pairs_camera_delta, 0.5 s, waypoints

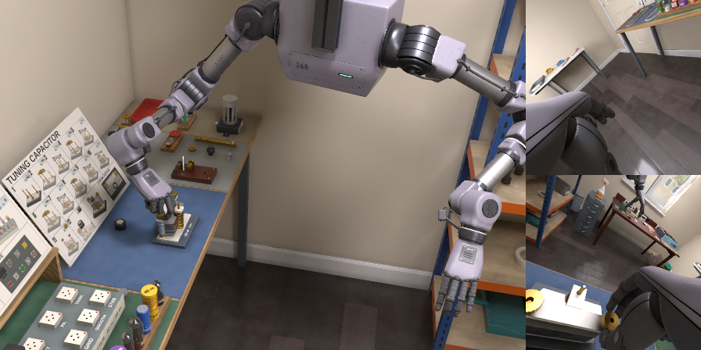R -289 105 1714, -5 84 55, 86 32 -41, 25, tips 15 27 124, 22 68 125, 5 67 125, -11 40 66, -27 37 60. L 447 283 1462, -4 83 56, 43 -49 76, 96, tips 15 12 123, 26 -105 124, 5 -106 125, -16 -106 122, -40 -102 103. Base. Camera 1158, 4 -83 -56

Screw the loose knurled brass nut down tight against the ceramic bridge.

R: position x=+0 y=+0 z=+1 rotation rx=-0.1 ry=+16.8 rz=+10.9 grip=-19 thumb thumb_x=+1 thumb_y=+7 thumb_z=-1 index index_x=+0 index_y=-3 index_z=+0 middle middle_x=+0 middle_y=-4 middle_z=-1 ring ring_x=+0 ring_y=+0 ring_z=-3 little little_x=+0 little_y=+0 little_z=-3 | L: position x=+0 y=+0 z=+0 rotation rx=+0.1 ry=+0.0 rz=+0.0 | base forward=+0 left=+0 turn_left=+0.0
